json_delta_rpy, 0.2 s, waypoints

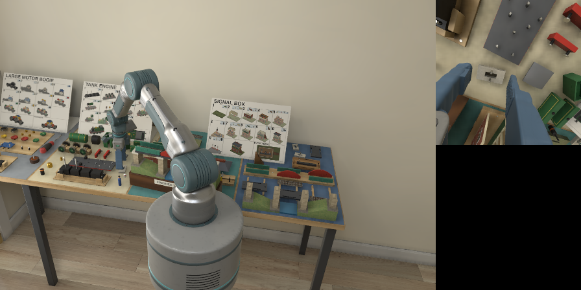R 651 247 41, 8 -2 -100, 98 -20 9, 66. Base. Camera -990 198 1102, 83 -22 -52, -23 -97 5

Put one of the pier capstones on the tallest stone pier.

{"arm": {"position": {"x": 0.3, "y": -2.0, "z": 0.4}}}
